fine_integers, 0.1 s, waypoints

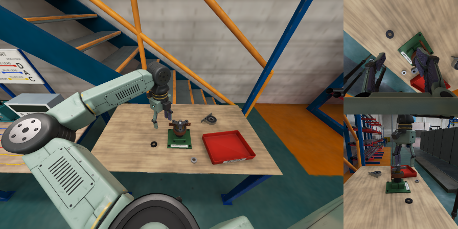R 631 -118 185, 0 0 -100, 48 -88 0, 75. Base. Camera 234 -28 603, 69 -25 -68, -34 -94 0
63149,-11828,18533,-30405,-7811,38,7490,0,0,0

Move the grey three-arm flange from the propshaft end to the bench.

62975,-16456,20320,-30863,-5728,37,8763,42,-1,0
